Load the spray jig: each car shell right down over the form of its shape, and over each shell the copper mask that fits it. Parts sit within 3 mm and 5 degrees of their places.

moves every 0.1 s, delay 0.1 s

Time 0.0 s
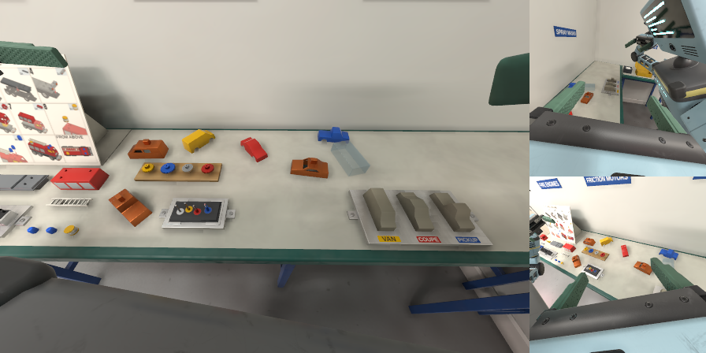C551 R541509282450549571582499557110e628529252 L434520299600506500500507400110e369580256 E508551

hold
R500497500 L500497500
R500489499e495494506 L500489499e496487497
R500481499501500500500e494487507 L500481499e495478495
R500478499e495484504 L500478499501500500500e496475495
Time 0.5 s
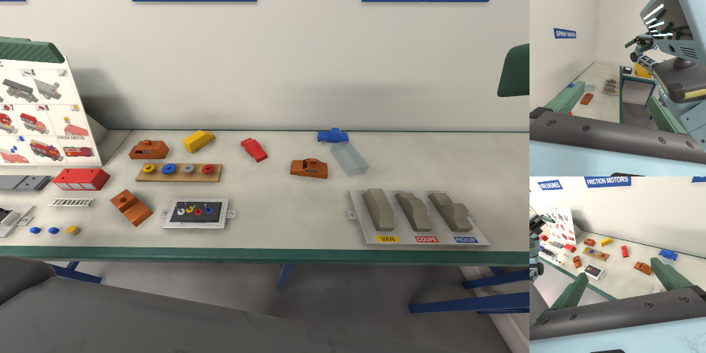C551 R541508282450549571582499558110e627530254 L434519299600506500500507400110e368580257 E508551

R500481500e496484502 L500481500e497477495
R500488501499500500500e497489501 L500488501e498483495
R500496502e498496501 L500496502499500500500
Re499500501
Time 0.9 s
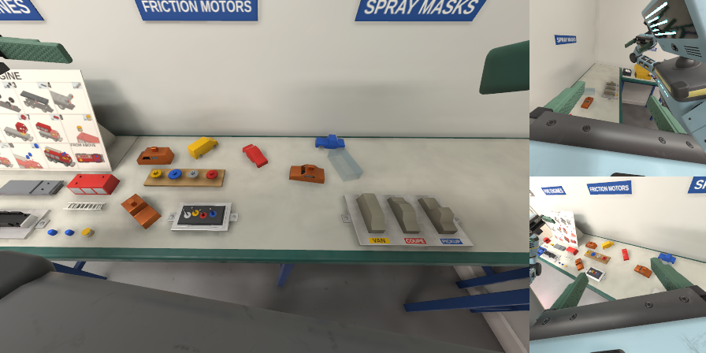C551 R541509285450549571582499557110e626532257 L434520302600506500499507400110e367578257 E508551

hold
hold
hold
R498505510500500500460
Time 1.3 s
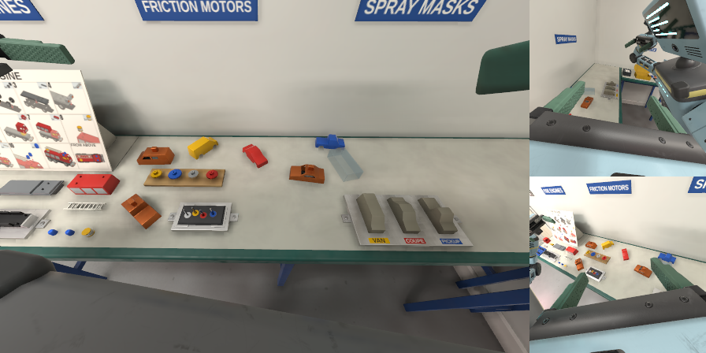C551 R541509285450550571582499557110e626531257 L434520302600506500499507400110e367578257 E508551

R496510522500500500460
R491518531499500500460
R485525534498500499463
R480532532497500498500
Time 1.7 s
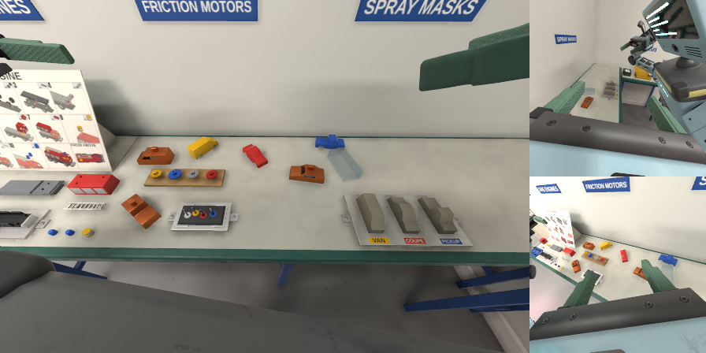C551 R538515295451551571582500557073e624536260 L434520302600506500499507400110e367578257 E508551

R477536528497500498500
R476540524497500498500
R477541522496500498500
R478540525496500497500
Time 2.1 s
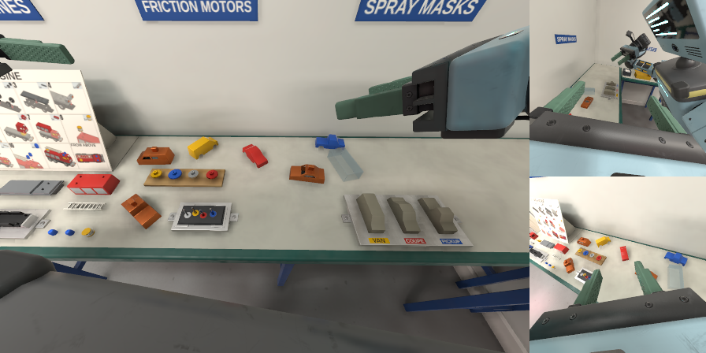C551 R528531307452556568582500558058e617545267 L434520302600506500499507400110e367578257 E508551

R479537530497500497500
R480536532497500498500
R480536532497500498500
R480535532497500498500
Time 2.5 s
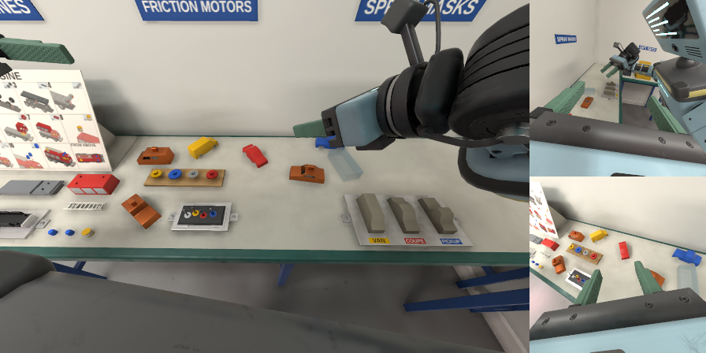C551 R519548320455561565582500558058e609554273 L434520302600506500499507400110e367578257 E508551

R480535533497500498500
R479535533496500498500
R479534533496500498500
R479534534497500498500
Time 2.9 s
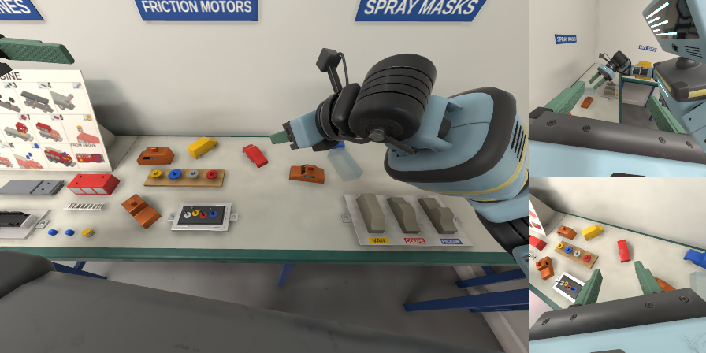C551 R510564334457567561581500558058e600561277 L434520302600506500499507400110e367578257 E508551

R480534534497500498500
R479533534497500498500
R479532535497500498500
R478531536497500498500
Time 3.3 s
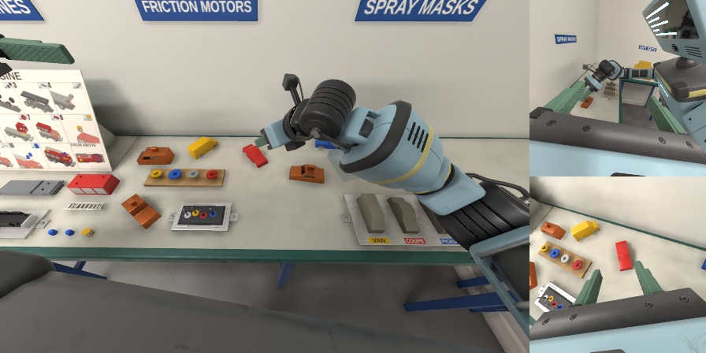C551 R501580349459571557581500558058e588565282 L434520302600506500499507400110e367578257 E508551

R478529536497500499500
R481523532498500499500
R485515526
R491507515
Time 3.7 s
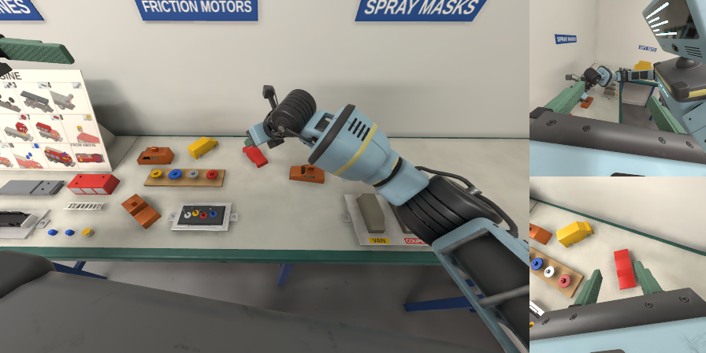C551 R492592363461575554581500559058e573566285 L434520302600506500499507400110e367578257 E508551

hold
hold
hold
hold
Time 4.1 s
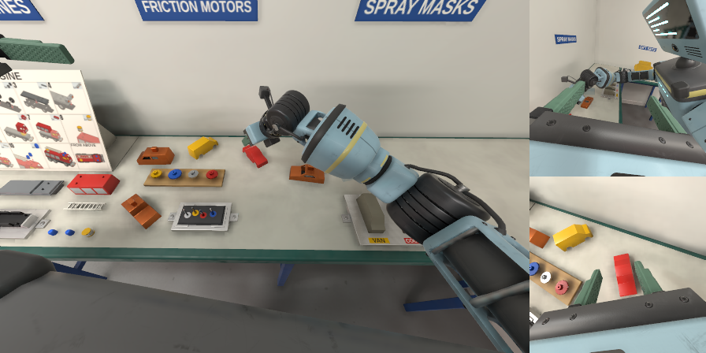C551 R490593365461574554581500559058e569566286 L434520302600506500499507400110e367578257 E508551

hold
R500499501
hold
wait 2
R498513506
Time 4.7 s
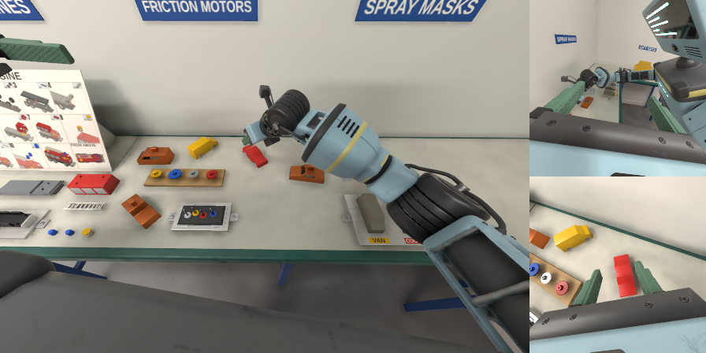C551 R490593365461574554581500558058e569566286 L434520302600506500499507400110e367578257 E508551

R497527511
R498536509500501500500
R499536505
R500530502
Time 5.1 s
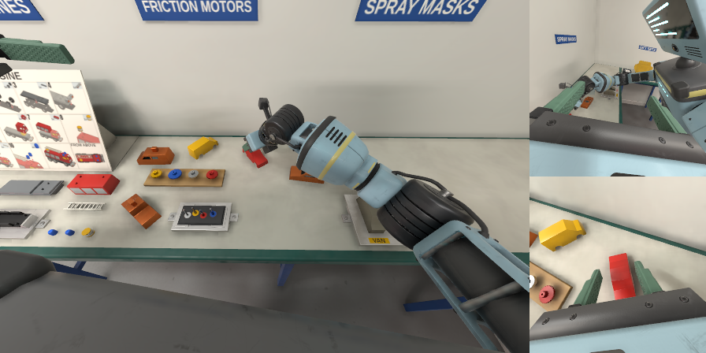C551 R490605368461574554581500558058e566569285 L434520302600506500499507400110e367578257 E508551

R500520500
R500509500
R500503500
hold
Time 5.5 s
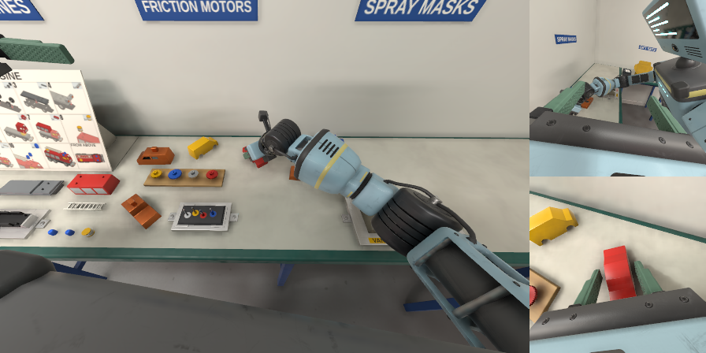C551 R489612369461574555581500558058e564573284 L434520302600506500499507400110e367578257 E508551

hold
hold
R500500500500500500480
hold
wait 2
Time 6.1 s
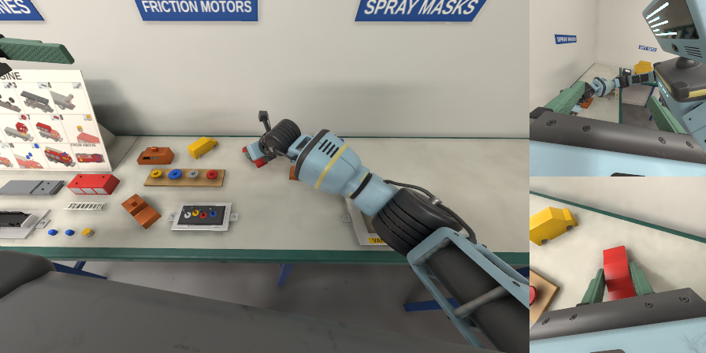C551 R489612369461574555581500558042e564573284 L434520302600506500499507400110e367578257 E508551

hold
R500500500500500500495
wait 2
R500489500
R500477500
R501464500500501499500
R503456498500502499500
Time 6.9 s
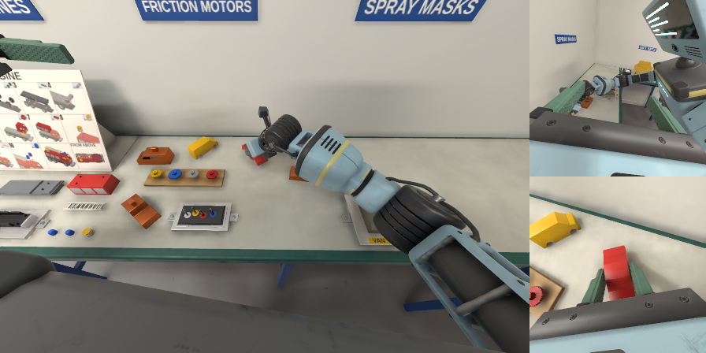C551 R489607369461574555581500558041e565571285 L434520302600506500499507400110e367578257 E508551

R514458491500504500500
R527466485500506500500
R538482479500507500500e540497493
R544495475499508500500
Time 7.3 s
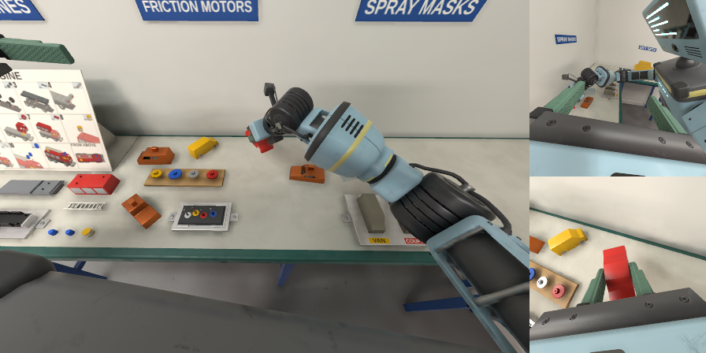C551 R496590365465574557585499553041e572565286 L434520302600506500499507400110e367578257 E508551

R547502473499508500500
R547503473499508500500
R547503473499508500500
R547503473500508500500
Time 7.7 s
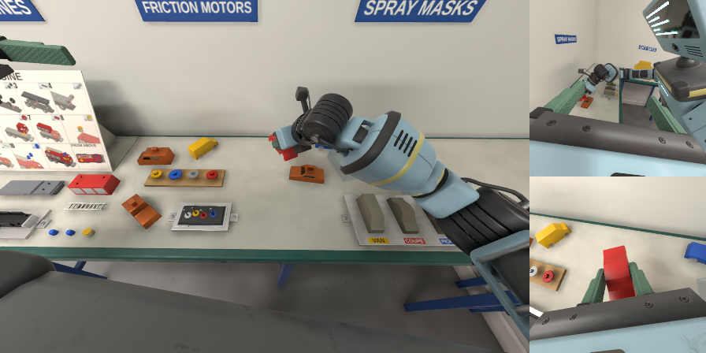C551 R515589354472574561591500542041e592568279 L434520302600506500499507400110e367578257 E508551

R547503473500508500500
R547502473499508500500
R547502473499508500500
R547503472500508500500e537497467
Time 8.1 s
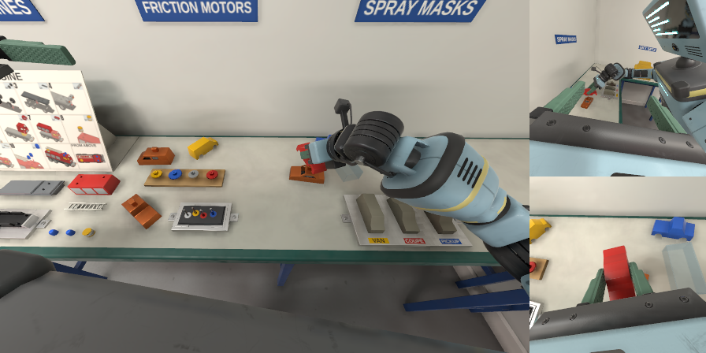C551 R535589343479574564595500531041e609570268 L434520302600506500499507400110e367578257 E508551

R547503473500508500500e535494465
R547503473499508500500e533493462
R547503473499508500500e531491459
R547504472499508500500e530489456
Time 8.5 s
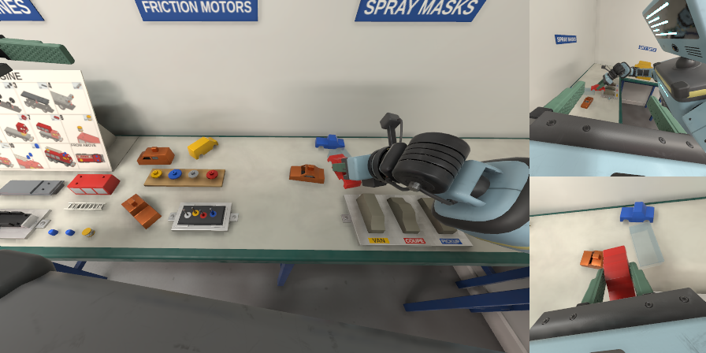C551 R556589331487574566598500519041e624568253 L434520302600506500500507400110e367578257 E508551

R547504473500509500500e527486454
R546505474500508500500e524482452
R546506474500508500500
R545507474500507500500
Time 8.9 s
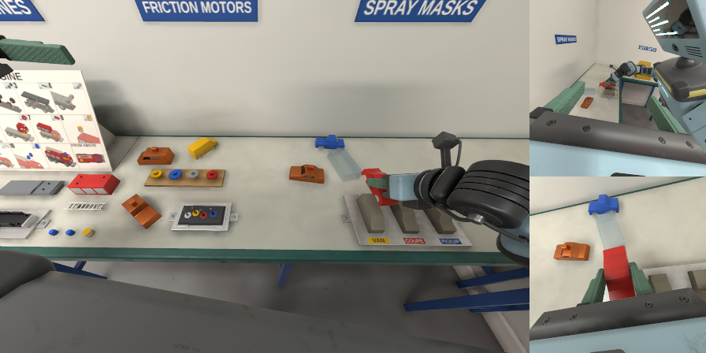C551 R576591319495574567600500507041e636562232 L434520302600506500499507400110e367578257 E508551

R538507478500505500500
R529508483499503500500
R516505491
R506502497
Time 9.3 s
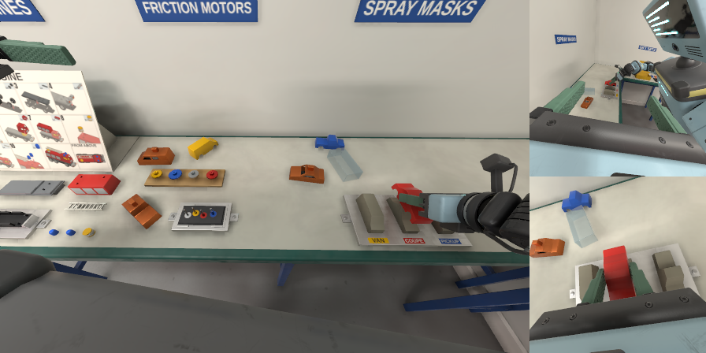C551 R593594309501574567600500499041e642552214 L434520302600506500499507400110e367578257 E508551

hold
hold
hold
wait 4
R500514501
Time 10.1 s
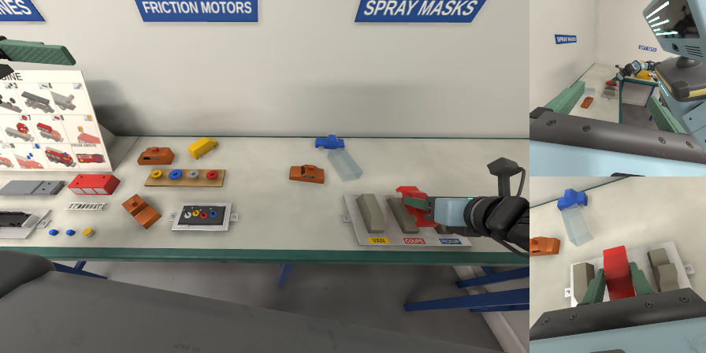C551 R595595308501575567600500499041e642551212 L434520302600506500499507400110e367578257 E508551

R501527502501500499500
R501527502
R500520501
R500515500
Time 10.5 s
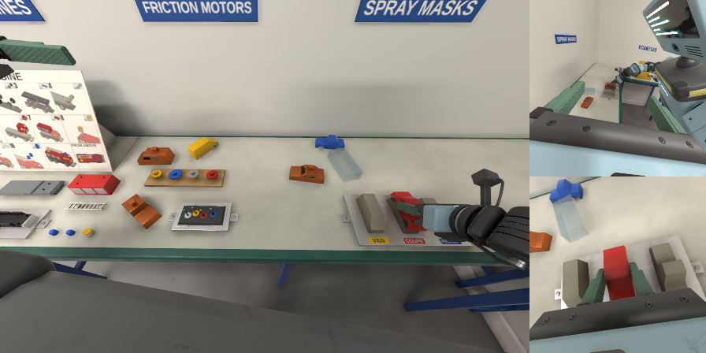C551 R595603309502574567600499499041e642554212 L434520302600506500499507400110e367578257 E508551

R500512500
R500507500
hold
hold
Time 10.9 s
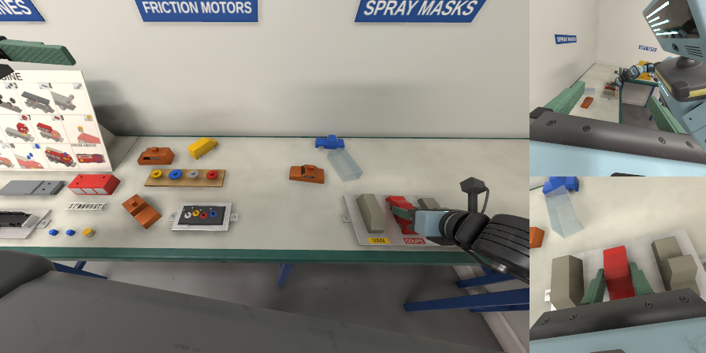C551 R595609309502574567600499499041e642556213 L434520302600506500499507400110e367578257 E508551

R500500499499500500517
hold
R500500500
hold
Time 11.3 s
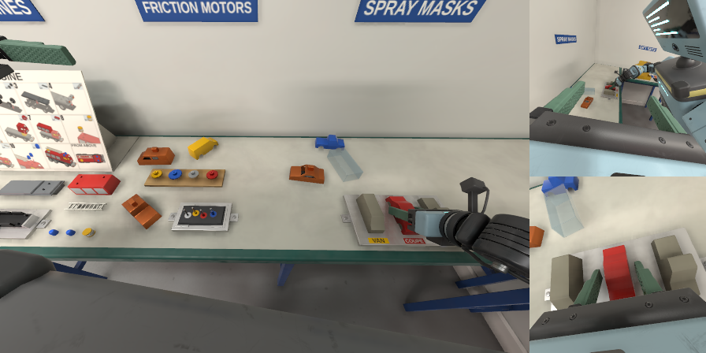C551 R595609309501574567600499499058e642556213 L434520302600506500499507400110e367578257 E508551

hold
hold
R500488500
R500474500501499500500
R500462500501495500500
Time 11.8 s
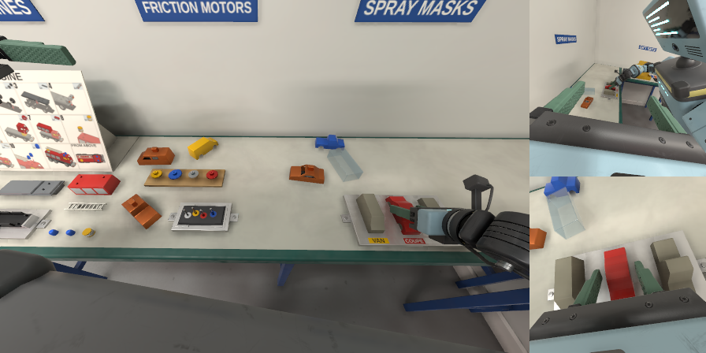C551 R595605309501574567600499499058e642555213 L434520302600506500499507400110e367578256 E508551

R503457499501490500500
R516466496502485500500
R531479492503483501500
R536491492504484502500
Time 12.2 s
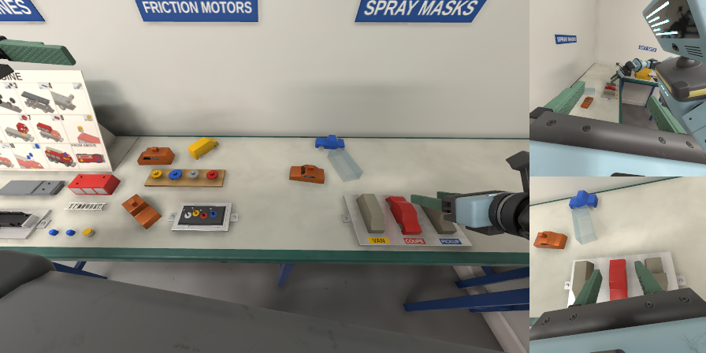C551 R600590308490573568599499516058e643545206 L434520302600506500499507400110e367578256 E508551

R533498493503487501500e497479474
R531502494502488501500
R531503494502488501500
R530505493502488501500
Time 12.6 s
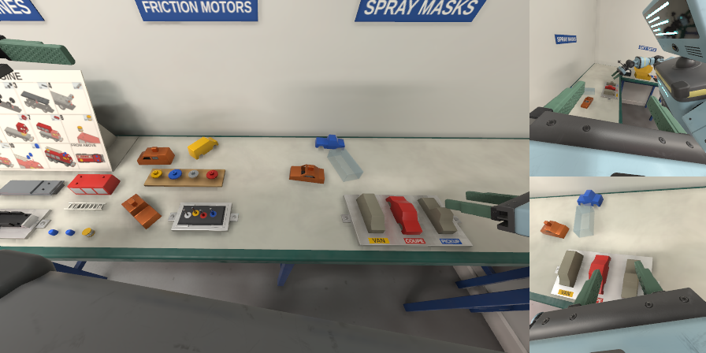C551 R614589304475570567594500535058e642534194 L434520302600506500499507400110e367578257 E508551

R529505493502489501500
R529506493503489501500
R529508493503490501500
R520507495
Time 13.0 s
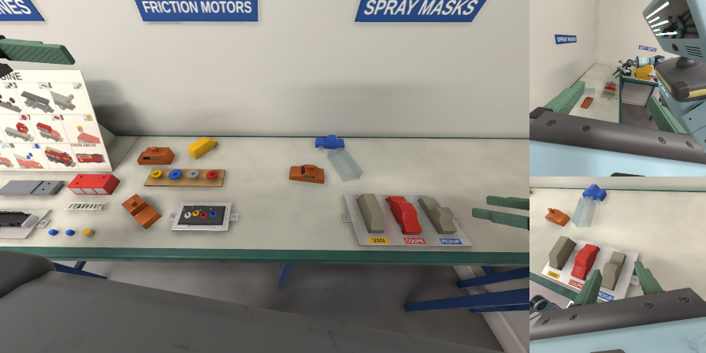C551 R628591301463567564587500550058e641533192 L434520302600506500499507400110e367578257 E508551

R507503498500497500500
hold
R499500500500500500500
R500500500
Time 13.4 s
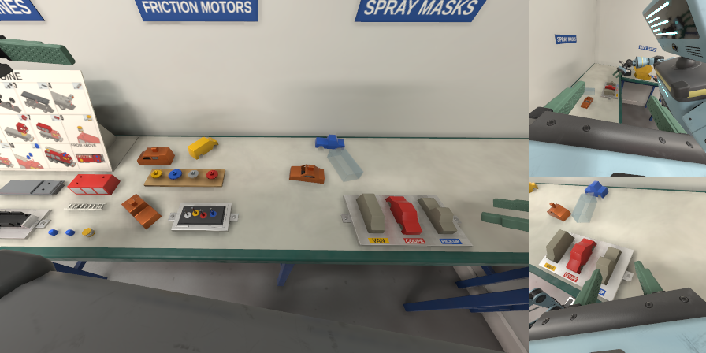C551 R631592300460567563585500553058e642535192 L434520302600506500499507400110e367578257 E508551

hold
B500500504
B500499513
B499497525
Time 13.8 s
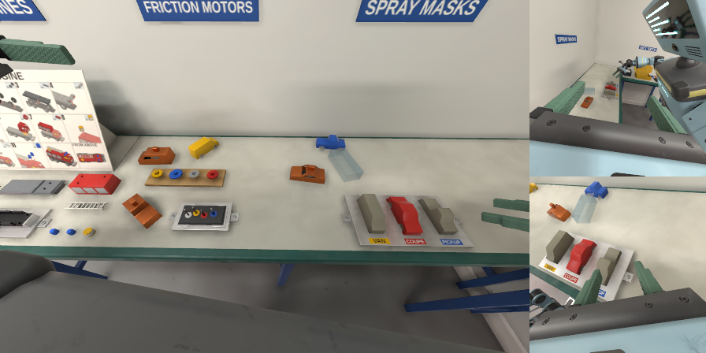C551 R631592300460567563585500553058e642534192 L434520302600506500499507400110e367578257 E508551

B499496537
B499495548
B499494557
B499493564
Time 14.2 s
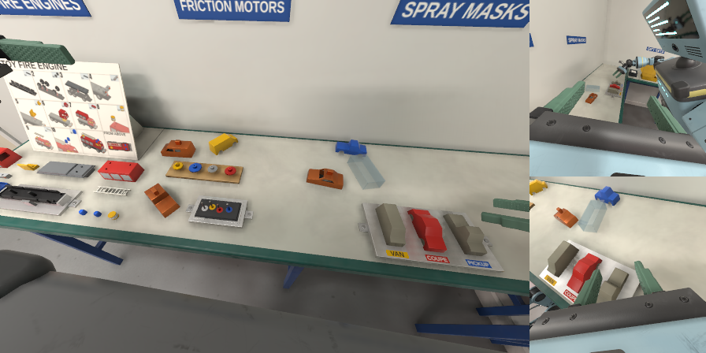C551 R631592300460567563585500553058e641534189 L434520302600506500500507400110e368578259 E508551

B499493570
B499492575
B499492577
B499492577
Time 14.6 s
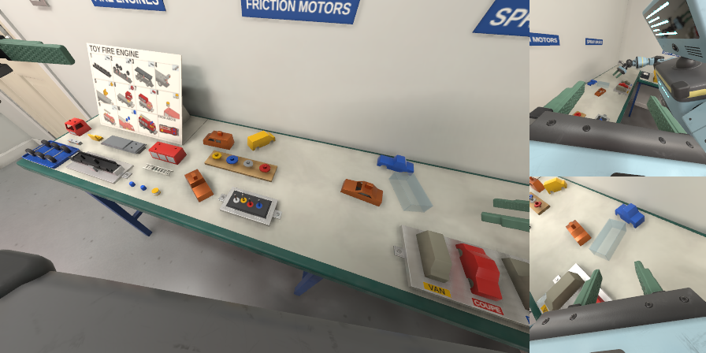C551 R631592300460567563585500553058e641535188 L434520302600506500500507400110e369578260 E508551

B498492576
B498493571
B499493565
B499494559
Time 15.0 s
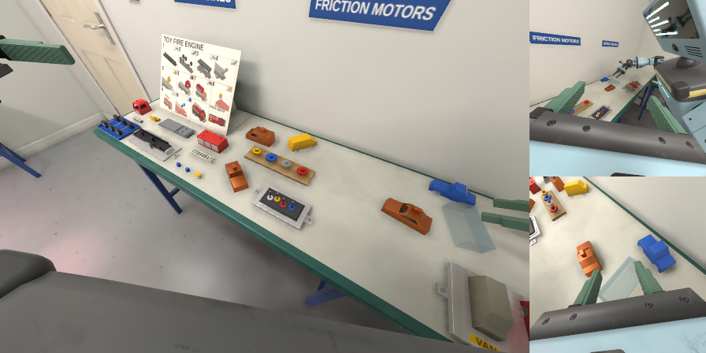C551 R631592300460567563585500553058e641535189 L434520302600506500500507400110e368578260 E508551

B499495551
B499496540
B500497529
B500498517
